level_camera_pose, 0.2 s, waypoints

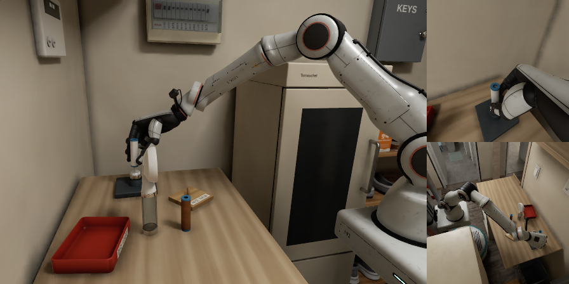R -246 310 863, -30 82 -48, -88 -5 47, 7, tips 22 46 176, 23 83 178, 9 65 89, -15 61 79, -31 60 72. Base. Camera 419, 1 28 96, 100 -3 0
R439578466470582452412495547007t500500500i500500500m500500500r500500500l500500500 B500500500

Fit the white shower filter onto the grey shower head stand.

R438578466470582452412495547000t504523493i503478492l501500500
